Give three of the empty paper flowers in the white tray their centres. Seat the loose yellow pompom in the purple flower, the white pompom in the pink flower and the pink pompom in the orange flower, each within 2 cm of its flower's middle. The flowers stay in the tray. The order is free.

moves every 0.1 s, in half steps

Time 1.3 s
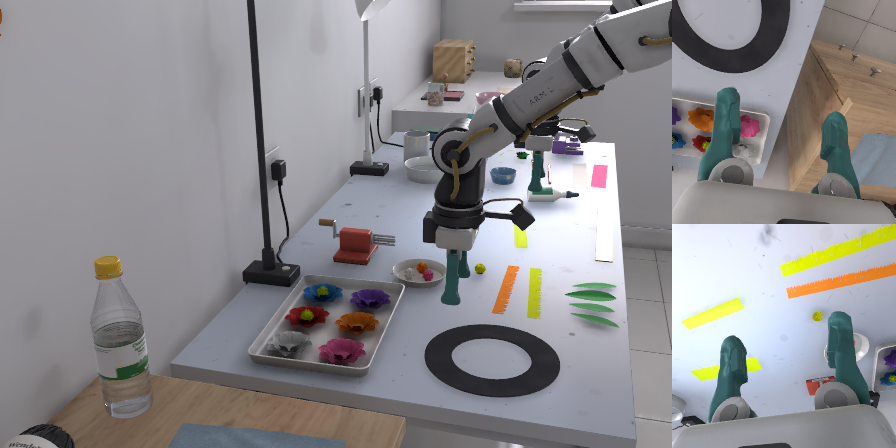C522 R593620585500600500469500405072e644524545 L539622479500600500469500405072e603529456

R500544500e498548500 L502544498e500548500
R500542498e500548500 L502542500e500548500
R502540498e502548500 L502540500e500548498
R502532498e505544497 L500532498e504544499
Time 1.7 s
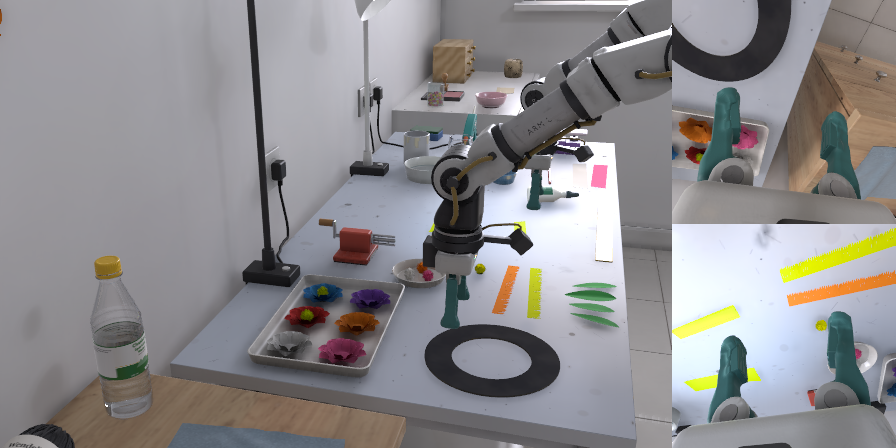C522 R593629586500600500469500405072e644533545 L539631480500600500469500405072e603538456

R500518498e503528496 L500518498e502528498
hold
hold
hold
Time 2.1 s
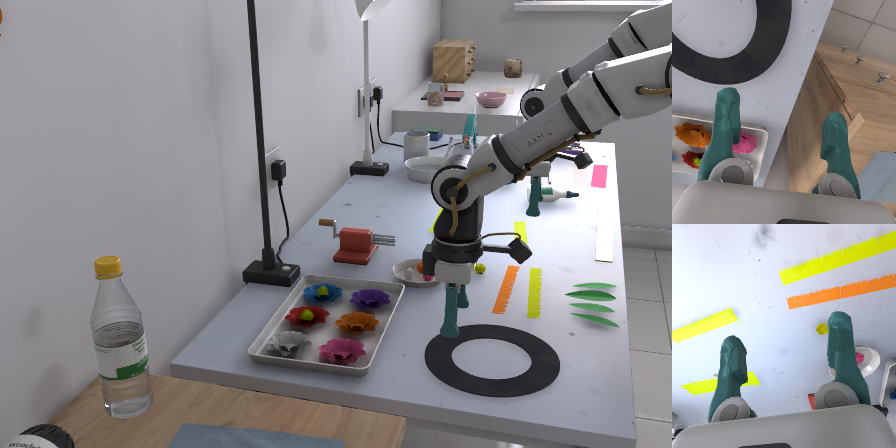C522 R593631585500600500469500405072e645536544 L539633479500600500469500405072e604542456

hold
hold
R488506496501500504460 L513484494503500507500
R471514494503498508500 L526468490504500513500
R449526489506496517500 L532458488506500515500
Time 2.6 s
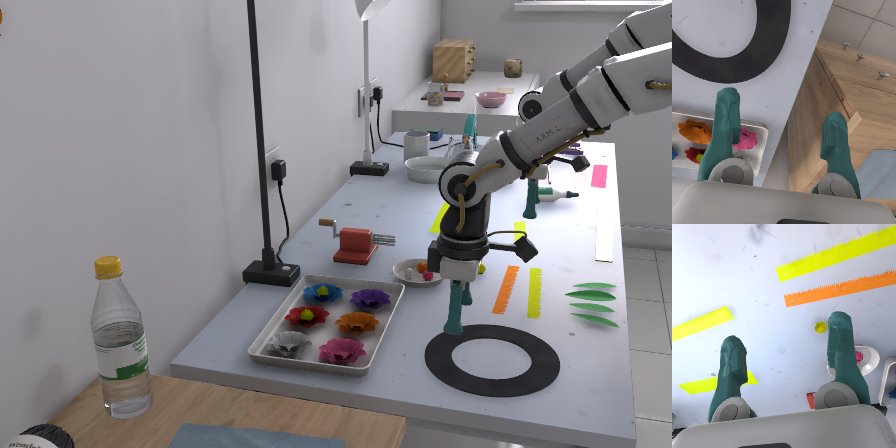C522 R590633585498600501470500405071e643537545 L541631479496600501469500405072e608539454

R437532487507494523500 L528462490504500513500
R429538486510492530500 L517476494503500508500
R427542486509492534500
R432546484509492534500 L502498498
